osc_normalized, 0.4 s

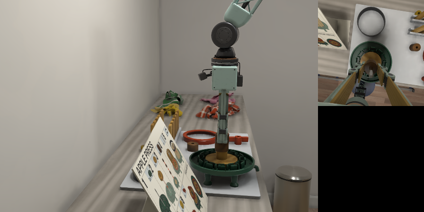R 622 -78 168, 0 0 -100, 0 -100 0, 46. Base. Camera 638 1205 558, 15 -96 -22, -99 -16 -1

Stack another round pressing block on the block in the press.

[-0.002, 0.000, -0.009, -0.001, -0.005, 0.000, 0.30, 0.000, 0.000, 0.000]
